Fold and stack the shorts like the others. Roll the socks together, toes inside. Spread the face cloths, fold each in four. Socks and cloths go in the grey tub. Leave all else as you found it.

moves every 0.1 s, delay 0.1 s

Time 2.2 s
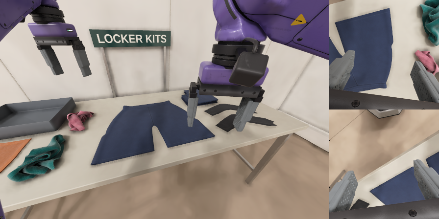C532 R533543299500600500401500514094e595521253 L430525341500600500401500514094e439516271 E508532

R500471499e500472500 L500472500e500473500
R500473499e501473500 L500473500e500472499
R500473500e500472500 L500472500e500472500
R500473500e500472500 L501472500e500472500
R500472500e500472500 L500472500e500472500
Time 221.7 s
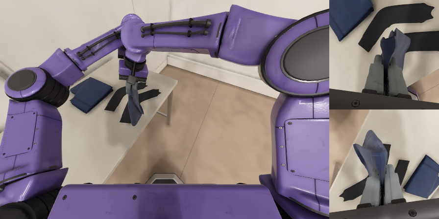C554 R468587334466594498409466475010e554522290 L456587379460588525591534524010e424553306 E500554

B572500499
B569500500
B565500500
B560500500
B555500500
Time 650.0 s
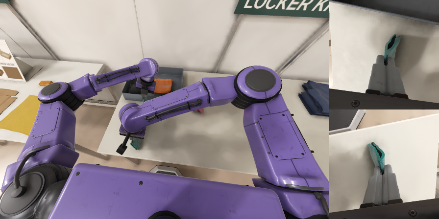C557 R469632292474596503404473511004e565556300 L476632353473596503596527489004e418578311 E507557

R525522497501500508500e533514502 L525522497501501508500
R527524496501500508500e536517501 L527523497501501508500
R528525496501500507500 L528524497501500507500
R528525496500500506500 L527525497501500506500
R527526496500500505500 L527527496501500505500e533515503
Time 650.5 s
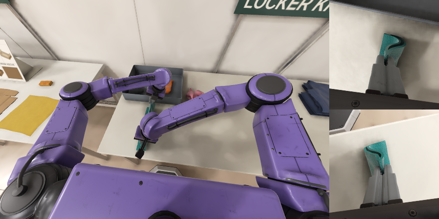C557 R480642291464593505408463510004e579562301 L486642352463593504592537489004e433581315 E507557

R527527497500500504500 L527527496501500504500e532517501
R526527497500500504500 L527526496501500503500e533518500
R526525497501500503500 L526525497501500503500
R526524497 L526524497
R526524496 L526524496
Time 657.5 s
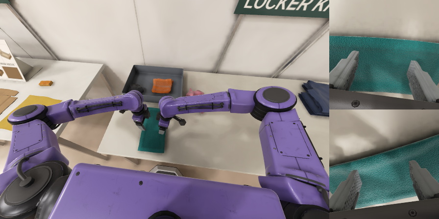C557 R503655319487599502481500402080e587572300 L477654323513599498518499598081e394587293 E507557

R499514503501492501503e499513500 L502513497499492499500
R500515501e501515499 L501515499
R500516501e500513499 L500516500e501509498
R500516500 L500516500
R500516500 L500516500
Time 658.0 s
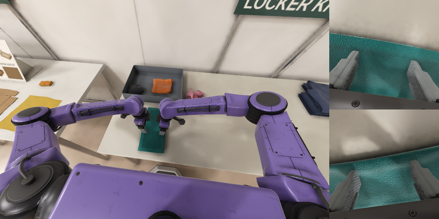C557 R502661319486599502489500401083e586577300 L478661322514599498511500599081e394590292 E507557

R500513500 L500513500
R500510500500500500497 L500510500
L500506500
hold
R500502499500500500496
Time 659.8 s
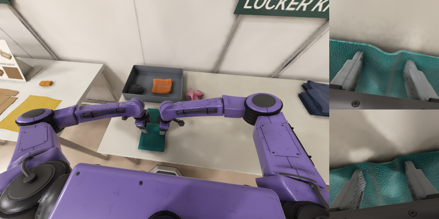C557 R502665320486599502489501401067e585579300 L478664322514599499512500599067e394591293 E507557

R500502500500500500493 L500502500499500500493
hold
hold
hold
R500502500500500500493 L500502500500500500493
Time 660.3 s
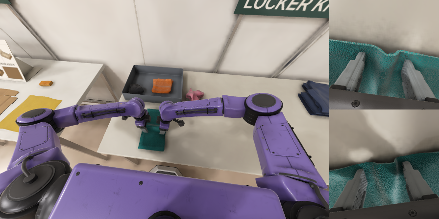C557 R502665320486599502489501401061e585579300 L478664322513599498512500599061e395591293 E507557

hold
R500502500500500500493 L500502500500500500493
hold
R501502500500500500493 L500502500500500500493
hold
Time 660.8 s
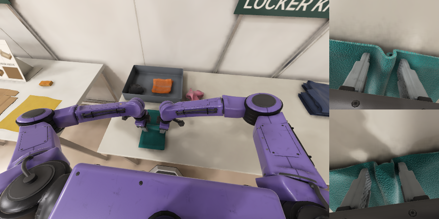C557 R502665320486599502489501401040e585579300 L478664322513599499512500599040e395591293 E507557

R501502500499500500493 L499502500500500500493
hold
R500502500
R500502500500500500500 L500502501
hold
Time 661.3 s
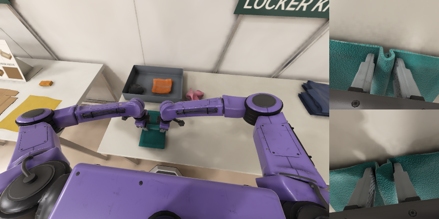C557 R502665320486599502489500401033e585579300 L478664322514599499512500599033e394591293 E507557

R500502500500500500493 L500502501500500500493
hold
hold
hold
R500502500500500500492 L499502500499500500492
hold
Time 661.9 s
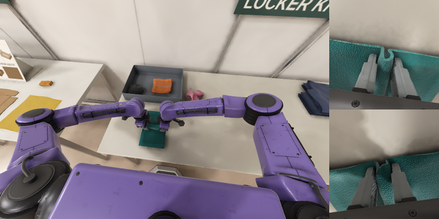C557 R502664320486599502489500401021e585579300 L478664322514599499512499599019e395591293 E507557

hold
hold
R501502500500500500490 L500502500500500500493
R501502500500500500490
R501503500500500500493 L500502500500500500493
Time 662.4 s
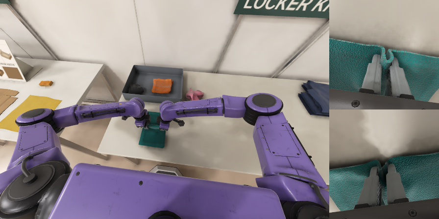C557 R502664320486599502489501401014e586579300 L478664322514599499512500599015e395591293 E507557

hold
hold
R501503499499500499494 L499503500500500500494
R501503499499500499494 L499503500500500500494
L499503500500500500495
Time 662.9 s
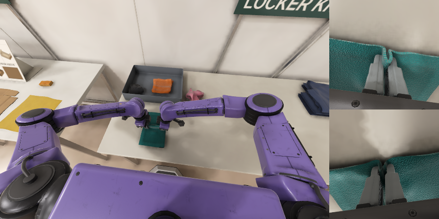C557 R502664320486599502489501401011e585579300 L478664322514599499512499599010e394591293 E507557

L499503500499500500495
L499503500499500500495
hold
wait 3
R501500500 L499500500
R501497500 L499497500
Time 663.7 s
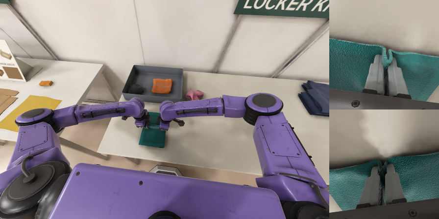C557 R502664320486599502489501401011e585579300 L478664322514599499512500599010e394591293 E507557

R501492500 L499492501
R501487500e502494500 L499488501
R500482500e505493499 L500482500
R500477499 L500477499
R500470499 L500469500e495489499
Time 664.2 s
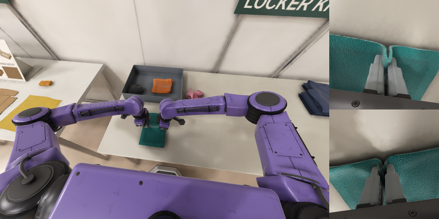C557 R502659319486599502489500401011e587576299 L478659322514599498512500599009e394589292 E507557

R501463499 L500463500e496488500
R500453500 L500453501e496483501
R501446500 L500445501e495479501
R501442501 L500442501e497477502
R501443501 L500443501e499476503
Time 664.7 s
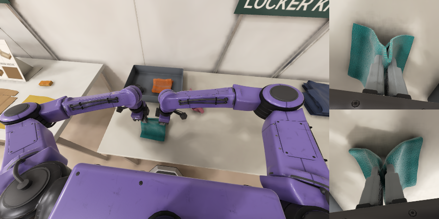C557 R502640319486599502489500401011e589565299 L478639322514599499512500599009e392581292 E507557

R501444505 L501444505e502478505
R502446509 L502446510
R504448515 L503448515
R505451518e501479494 L504451518
R505458518 L504458518
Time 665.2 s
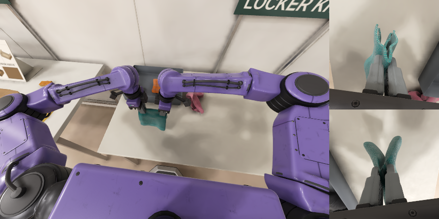C557 R503618324486599502489500401011e590554296 L479618326514599498512500599009e394572295 E507557

R504468515 L504467515
R503480510 L502480510
hold
L500497502
hold
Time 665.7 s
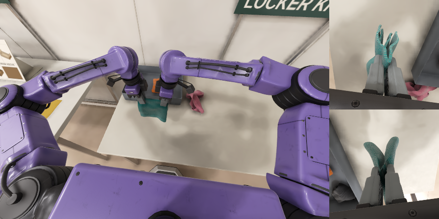C557 R504609328486599502489500401011e590550295 L480609330514599498512500599009e397568298 E507557

L500500500
hold
hold
hold
hold
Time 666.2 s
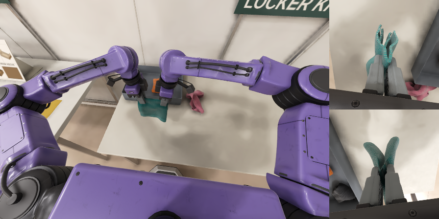C557 R504609328486599502489500401011e590550295 L480609330514599498512500599009e397568298 E507557

hold
hold
hold
hold
hold
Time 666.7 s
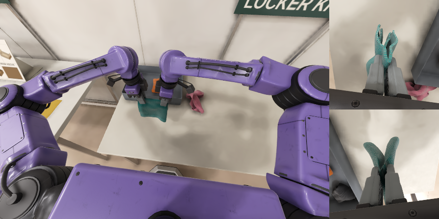C557 R504609328486599502489500401011e590550295 L480609330514599498512500599009e397568298 E507557

hold
hold
hold
hold
hold
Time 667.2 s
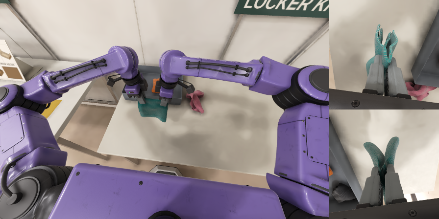C557 R504609328486599502489500401011e590550295 L480609330514599498512500599009e397568298 E507557

B501500500
B509500500
B523500501
B539500501
B551500501
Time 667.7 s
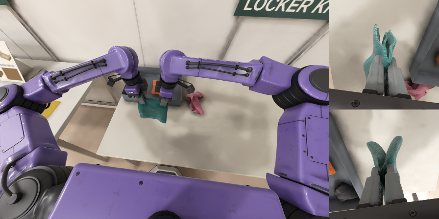C556 R504608328486599503489501401011e590550298 L480608331514599499512499599009e397568300 E507557

B558500501
B557500502
B551500502
B538500501
B522500501
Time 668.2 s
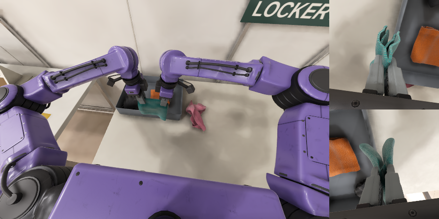C557 R504609327486599501489500401011e589550294 L480609330514599498512501599009e397568296 E507557

hold
hold
hold
hold
hold
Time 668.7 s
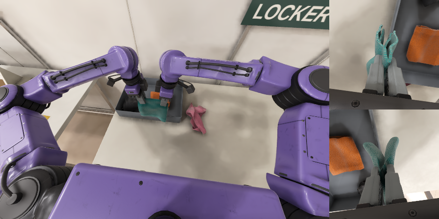C557 R504609328486599502489500401011e590550296 L480609331514599498512500599009e397568298 E507557

hold
hold
hold
hold
R500500500 L500500500
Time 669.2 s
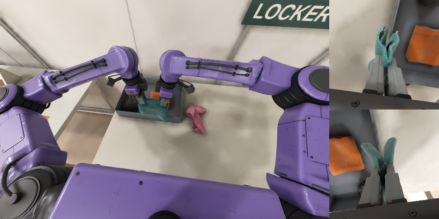C557 R504609328486599502489500401011e590550296 L480609330514599498512500599009e397568298 E507557

hold
hold
hold
hold
R502499509504500500500 L501499509504500499500
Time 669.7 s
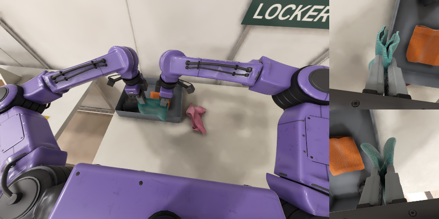C557 R504609328486599502489500401011e590550295 L480609330514599498512500599009e397568298 E507557

R503499519509500499500 L502500520509500499500
R504499531512500499500 L504500532512500498500
R505500538514500498500e497503502 L504500539514500499500
R506499545514500498500e495505503 L505499545515500498500
R506499549515500498500e494507504 L505499549515500498500
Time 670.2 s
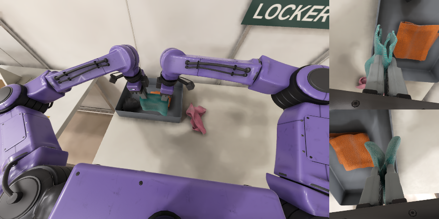C557 R506609339488598515489514402011e589551296 L481609342516598512512486598009e398569299 E507557

R506499551515500498500e493507504 L506499552515500498500
R506499552515501498500e493507504 L506499552515500498500
R506499550515501498500e493507504 L506499551516500498500e511511509
R506499548515501499500e493507504 L505500549516500498500e510512507
R506502546515500498500e493509504 L505502547516500498500e510512507
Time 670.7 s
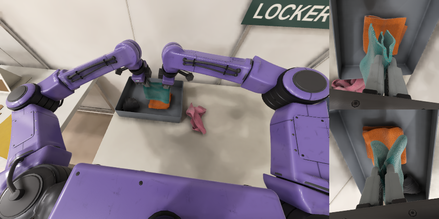C557 R508609362490593535488534407011e585554298 L484609365518593532511465593009e403573303 E507557

R506504546515500498500e493510504 L505505546515500498500e509512507
R506509546516500498500e492513505 L505509546515500498500e510514506
R506514546516500498500 L505513546516500498500e511515506
R506517546516500498500 L506517546516500498500e511518505
R506519544515500498500 L505519544516499498500
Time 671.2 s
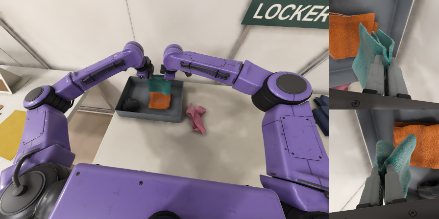C557 R510614380493584553490552415011e581559300 L486614383520584550511448585009e408578306 E507557

R506519541515500499500 L505519541516500498500
R505519536516500498500 L504519536516500498500
R504516529516500498500 L503516529515500498500
R503512522515500498500e496512502 L502512522515500498500
R501507513511499499500 L501507513511500499500
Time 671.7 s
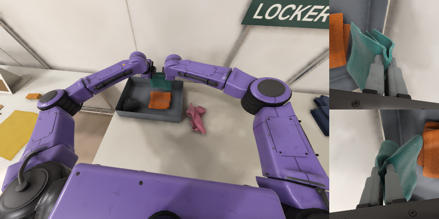C557 R512620392495574567491567426011e577565301 L488620396522574564509433574009e411584307 E507557

R501503507
hold
hold
hold
hold
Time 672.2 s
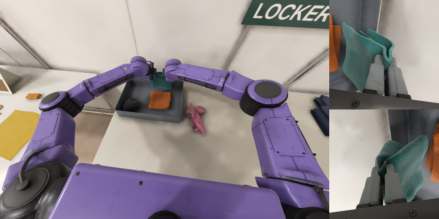C557 R512621394494570571492570429011e577566301 L488621397523570567509430571009e411585307 E507557

hold
hold
hold
hold
hold
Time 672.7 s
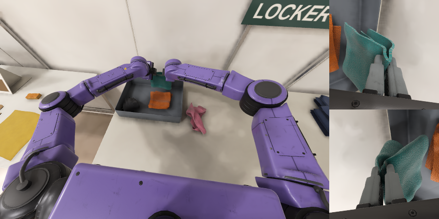C557 R512621394494571571492570429011e577566301 L488621397523570567509430571009e411585307 E507557

hold
hold
hold
hold
hold
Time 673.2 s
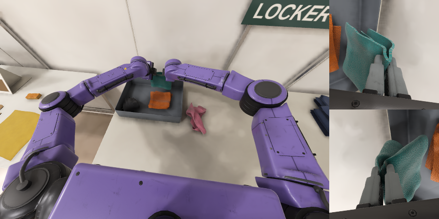C557 R512621394494571571492570429011e577566301 L488621397523570567509430571009e411585307 E507557

hold
hold
hold
hold
hold
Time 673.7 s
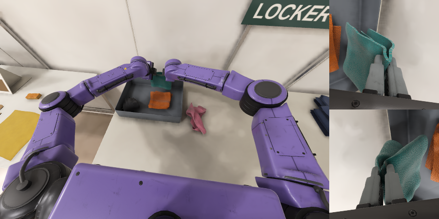C557 R512621394494571571492570429011e577566301 L488621397523570567509430571009e411585307 E507557

hold
hold
hold
hold
R500500498 L500500498
R500501496 L499501497
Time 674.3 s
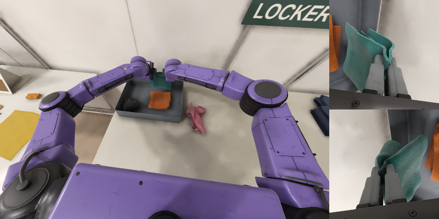C557 R512621394494571571492570429011e577566301 L488621397523570567509430571009e411585307 E507557

R500502494 L499503494
R499504492 L498504492
R499505490 L498505490
R499506489 L498506490
R499508489 L499508489e494506495
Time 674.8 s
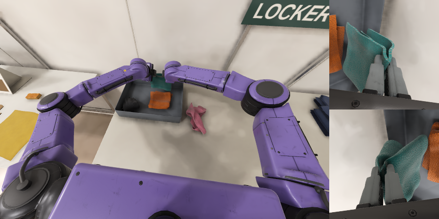C557 R512623391494570571492570429011e579566301 L488622394523570567509430570009e409585305 E507557

R499510489500501500500 L499510489500500500500e495508495
R499513489 L498513489
R499515488 L498515488499500500500
R499517487499500500500 L498517487
R499518485498500500500e504508500 L498518485498500500500
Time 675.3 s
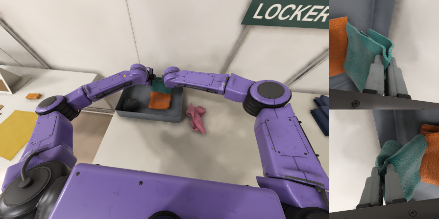C557 R511628387495571570491570429011e580567301 L487628390523571567509430571009e407588303 E507557

R498518483497500500500 L498518483497500501500
R498519481496500500500 L497518482496500501500
R498519480495500500500 L497519480495500501500
R498519479494500501500 L497520479495500501500
R498520479494500501500 L497520479494500501500
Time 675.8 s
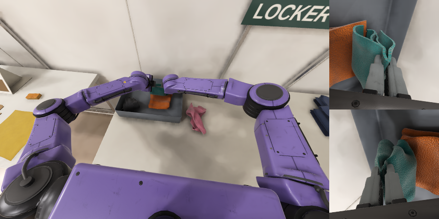C557 R510636379494575566491565425011e582569301 L486636382522575562509435575009e404589301 E507557

R498521479493500501500 L497521479493500501500e496507495
R498522479492500501500 L497521479492500501500
R498522479492500501500e502509500 L497522479492500501500
R497522479491500501500e501509500 L497522479492500501500
R497521479491500501500e501510500 L497521480492500501500
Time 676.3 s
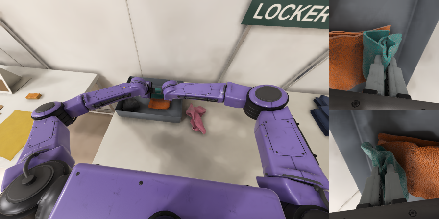C557 R509644371493580559490558419011e583572301 L485644374521580555510442581009e402592299 E507557

R498519480492500501500 L497520480492500501500
R498519480493500501500 L497519481492500501500
R498517481493500501500 L498517481493500501500
R498516482493500500500 L498516482493500501500
R499514485493500500500 L498514484494500501500
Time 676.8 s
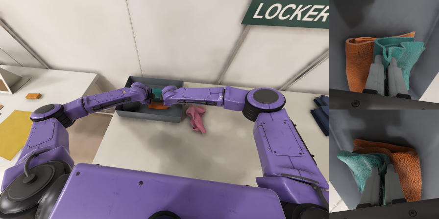C557 R508652363492586551489550414011e583574301 L484652366520586547511450586009e401593298 E507557

R499511488494500500500 L498510488494500501500
R499507492 L499506493
R500503496497500501500
R500501498
L500501499
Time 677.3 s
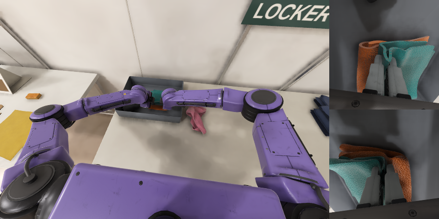C557 R508655359491589546489545411011e583575301 L484655362520588542511455589009e401593298 E507557

hold
hold
R500500499499500500505 L499500499499500500507
R500499499499500500510 L499499499499500500510
R500498498 L499497498499500500503
R500496498 L500496498
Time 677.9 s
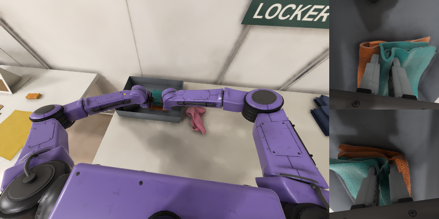C557 R508655359491589545489544411021e583575301 L483655362520589542511456589014e401593298 E507557

R500496497 L500496497500500500506
R500495496500501500505 L500496496500500500511
R499495494499500500500e501500500 L500495494499500501500
R499495492498500500504 L500495492498500501504e499499499
R499495490497500500500 L499495490496500501500e498498499
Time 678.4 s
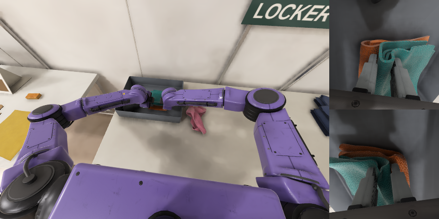C557 R508653357491589544489543411030e584574300 L483653360519589541511456589029e400592297 E507557

R499495489496500500504 L499495488496500500505e497499498
R498493488496500501500 L498493488495500500500e496497498
R498492488495500501500 L498492488495500500500
R499489489494500501500 L498489490494500501500
R499485491493500501500 L499486492493500501500
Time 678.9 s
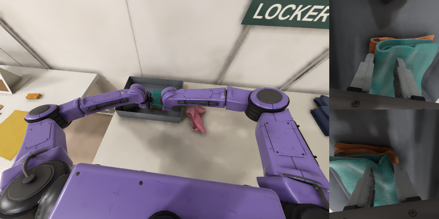C557 R507651353491591539489538408034e585572300 L483651356519591536511462592034e399591297 E507557

R499481493492500501500 L500480493492500501500
R499476494491500501503 L500476493491500501500
R500473493490500501500 L499473492490500502500
R501470491490500501500e504487498 L497470491490500502500
R506465487489500501500e510486496 L491466489489500502500
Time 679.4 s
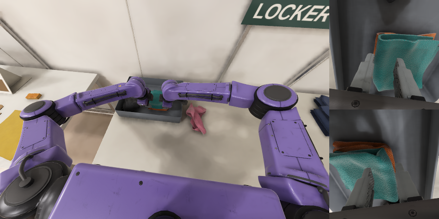C557 R507642350489595528488527404037e586567300 L482642353517595525512473596034e400585299 E507557

R511462483489500501500e515484494 L485462487489500501500e494484498
R515462482488500501500e516483493 L481462487488500501500
R515467483489500501500 L481467487489500501500
R511478488491500501500 L486478492491500501500
L493488496495500501500
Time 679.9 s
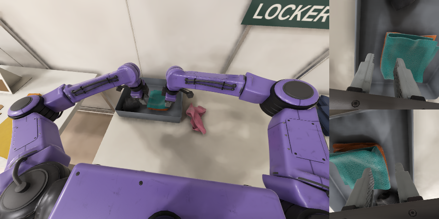C557 R511628344488598513488512401037e592561297 L476628348516598510512488599034e397579298 E507557

hold
hold
hold
hold
R509501503500497499500
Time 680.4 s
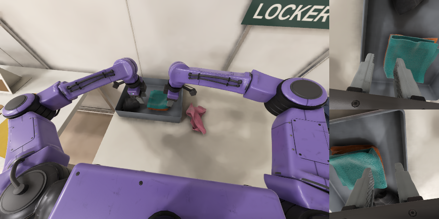C557 R512626342487599510488509401037e592560297 L475626347515599507512491599034e397578298 E507557

R518503507499494498500
R530505512499492497500
R537506514498491497500e517509494
R545507517498491497500e521511492
R549507519498490497500e520511492
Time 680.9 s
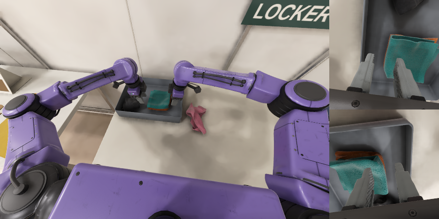C557 R522627346489599508497507400037e598563295 L475626347515599507512491599034e397578298 E507557

R553508520499491496500e520509491 L500500500
R555508521499491496500e519511491
R557509521499491496500
R556509521498491497500
R555509521498491497500
